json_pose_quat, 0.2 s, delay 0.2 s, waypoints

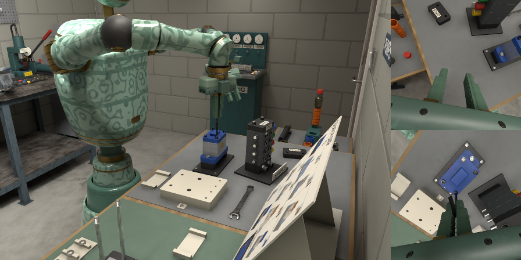R 554 -108 199, 0 1 -100, 56 83 0, 5. L 516 173 176, 48 -32 -82, -54 -84 0, 30. Base. Camera 908 -1000 506, -41 84 -35, 90 43 0
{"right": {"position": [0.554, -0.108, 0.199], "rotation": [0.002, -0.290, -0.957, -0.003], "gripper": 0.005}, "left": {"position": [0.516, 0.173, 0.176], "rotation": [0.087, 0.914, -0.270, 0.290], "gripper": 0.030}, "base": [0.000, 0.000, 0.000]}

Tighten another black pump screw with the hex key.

{"right": {"position": [0.554, -0.112, 0.198], "rotation": [0.001, 0.156, -0.988, 0.000], "gripper": 0.000}, "left": {"position": [0.517, 0.174, 0.176]}}
